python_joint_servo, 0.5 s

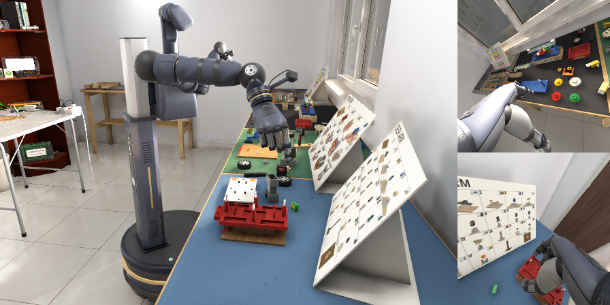R joints 74 143 -83 98 69 -62 82, 52 -792 949, 23 -10 -97, -38 -93 1, 35, tips 15 12 125, 15 80 126, 6 43 74, -10 40 66, -21 39 59. L joints 56 34 -17 111 41 -115 28, 552 265 996, 0 0 -100, -100 0 0, 96, tips 15 12 123, 21 -106 124, 4 -106 125, -13 -107 122, -28 -104 102. Torso joints 580. Base. Camera -448 -1379 1216, 47 82 -33, 87 -50 0
right.servo_j([1.291, 2.504, -1.447, 1.717, 1.201, -1.073, 1.437])
right.gripper.move(0.035)
right.move_thumb(0.015, 0.012, 0.125)
right.move_index(0.015, 0.080, 0.126)
right.move_middle(0.006, 0.043, 0.074)
right.move_ring(-0.010, 0.040, 0.066)
right.move_little(-0.021, 0.039, 0.059)
left.servo_j([0.979, 0.589, -0.301, 1.932, 0.721, -2.010, 0.491])
left.gripper.move(0.096)
left.move_thumb(0.015, 0.012, 0.123)
left.move_index(0.021, -0.106, 0.124)
left.move_middle(0.004, -0.106, 0.125)
left.move_ring(-0.013, -0.107, 0.122)
left.move_little(-0.028, -0.104, 0.102)
torso.move(0.580)
base.move(0.000, 0.000, 0.000)

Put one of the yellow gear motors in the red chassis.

right.servo_j([1.325, 2.461, -1.324, 1.786, 1.389, -1.014, 1.158])
right.gripper.move(0.011)
right.move_thumb(0.016, 0.031, 0.123)
right.move_index(0.017, 0.058, 0.123)
right.move_middle(0.006, 0.043, 0.072)
right.move_ring(-0.010, 0.040, 0.064)
right.move_little(-0.021, 0.039, 0.057)
